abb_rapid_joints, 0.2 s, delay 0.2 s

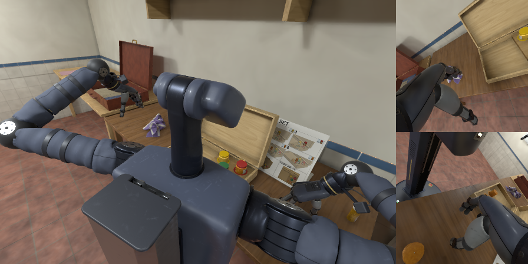R joints 53 93 -51 129 128 -77 -73, 296 -289 147, 1 1 -100, -27 96 1, 66, tips 15 6 124, 24 87 125, 6 87 125, -10 40 66, -21 39 60. L joints 65 121 -30 120 114 -78 12, 310 452 354, 0 0 -100, -100 0 0, 96, tips 15 12 123, 21 -106 124, 4 -106 125, -13 -107 122, -28 -104 102. Torso joints 627. Base. Camera -229 -176 708, 76 40 -51, 48 -88 2
T_ROB_R: MoveAbsJ [52.6,93.0,-50.7,128.9,127.9,-77.3,-73.0], vmax, fine, tool0;
T_ROB_R: g_MoveTo 65.7;
T_ROB_R: Set_thumb [14.9,6.4,124.2];
T_ROB_R: Set_index [23.9,87.1,125.1];
T_ROB_R: Set_middle [6.4,87.0,125.0];
T_ROB_R: Set_ring [-9.7,40.4,65.6];
T_ROB_R: Set_little [-21.5,39.0,59.6];
T_ROB_L: MoveAbsJ [65.3,120.8,-30.3,119.9,114.5,-78.4,12.1], vmax, fine, tool0;
T_ROB_L: g_MoveTo 96.0;
T_ROB_L: Set_thumb [15.0,12.0,123.1];
T_ROB_L: Set_index [21.1,-105.7,124.2];
T_ROB_L: Set_middle [4.0,-106.2,125.3];
T_ROB_L: Set_ring [-12.6,-106.9,121.5];
T_ROB_L: Set_little [-28.2,-104.4,102.2];
Set_torso [627.4];
Set_base [0.0,0.0,0.0];

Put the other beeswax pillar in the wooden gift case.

T_ROB_R: MoveAbsJ [50.0,100.3,-54.8,120.5,130.3,-87.2,-98.3], vmax, fine, tool0;
T_ROB_R: g_MoveTo 65.9;
T_ROB_R: Set_thumb [15.0,6.3,124.2];
T_ROB_R: Set_index [23.9,87.2,125.1];
T_ROB_R: Set_middle [6.4,87.2,125.0];
T_ROB_R: Set_ring [-9.8,40.6,65.2];
T_ROB_R: Set_little [-21.3,39.0,60.0];
T_ROB_L: MoveAbsJ [65.1,120.8,-30.2,119.9,114.4,-78.4,12.1], vmax, fine, tool0;
